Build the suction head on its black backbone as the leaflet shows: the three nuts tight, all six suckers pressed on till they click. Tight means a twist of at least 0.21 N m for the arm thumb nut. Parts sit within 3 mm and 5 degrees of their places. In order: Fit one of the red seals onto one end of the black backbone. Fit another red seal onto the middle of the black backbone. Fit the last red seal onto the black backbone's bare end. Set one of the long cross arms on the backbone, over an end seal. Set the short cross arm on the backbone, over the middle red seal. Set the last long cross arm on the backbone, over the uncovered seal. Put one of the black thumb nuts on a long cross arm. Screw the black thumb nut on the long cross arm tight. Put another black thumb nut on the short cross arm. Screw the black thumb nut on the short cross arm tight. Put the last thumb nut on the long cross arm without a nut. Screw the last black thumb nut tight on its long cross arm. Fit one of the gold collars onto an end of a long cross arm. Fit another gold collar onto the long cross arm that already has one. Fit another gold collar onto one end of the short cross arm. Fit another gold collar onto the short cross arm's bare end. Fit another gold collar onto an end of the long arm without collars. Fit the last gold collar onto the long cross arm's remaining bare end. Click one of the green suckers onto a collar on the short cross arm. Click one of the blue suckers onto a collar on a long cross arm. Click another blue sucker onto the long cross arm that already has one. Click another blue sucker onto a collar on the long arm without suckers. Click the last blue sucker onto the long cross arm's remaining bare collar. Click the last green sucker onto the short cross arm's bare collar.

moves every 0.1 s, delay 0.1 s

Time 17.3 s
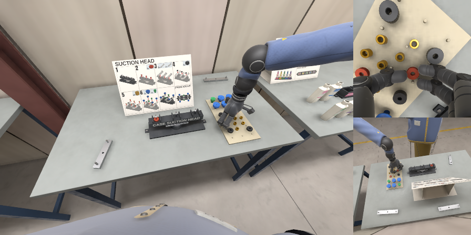C548 R571639366500600500429500430019t500479658i515521660m485521660e656505320

R494499498t500501500
R491499497t500502500i500497500m500497500
R489499497i500499500m500499500
R489498497m500499500
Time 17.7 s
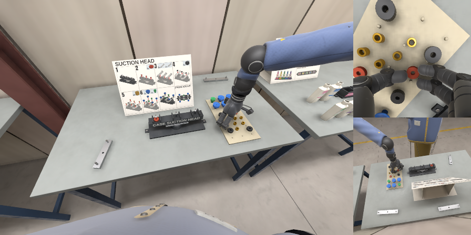C548 R569639365500600500429500430017t500480658i515519660m485519660e654505322

R492499498t500500499m500501500
Rt500498500i500501500m500502500
R499499499t500497500i500502500m500503500
Rt500497501
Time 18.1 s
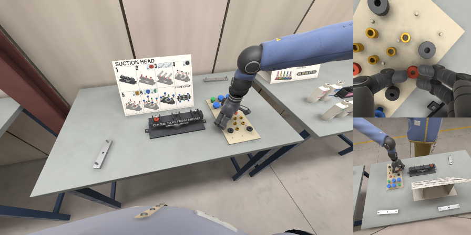C548 R566639365500600500429500430018t500479658i515520660m485520660e653505323

Ri500502500
Rt500499500
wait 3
R500499498
R501499497
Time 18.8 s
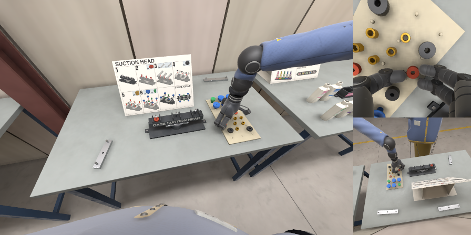C548 R566639365500600500429500430022t500477658i515522660m485521660e653505323

R501500497
R499501499e502501499
R498502499e501501500
R498502499e501502500
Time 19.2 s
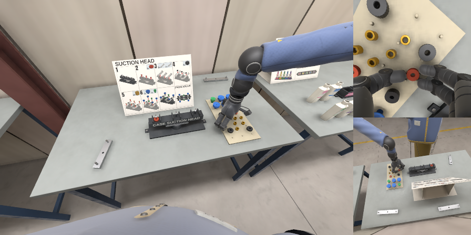C548 R567640364500600500429500430022t500477658i515522660m485521660e653505323

R499501499
hold
Rt500504501i500496501m500497501
Rt500505500m500496500
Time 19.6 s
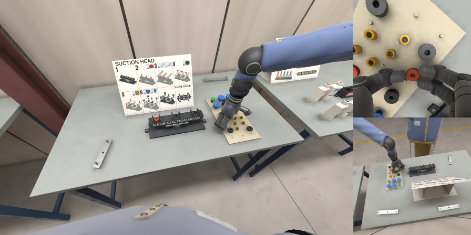C548 R567640364500600500429500430021t500478658i515521660m485521660e653505323

Ri500496500
Rt500499500i500500501m500495500
Rt500500499i500499499m500499500
Rt500502498i500497499m500499499
hold
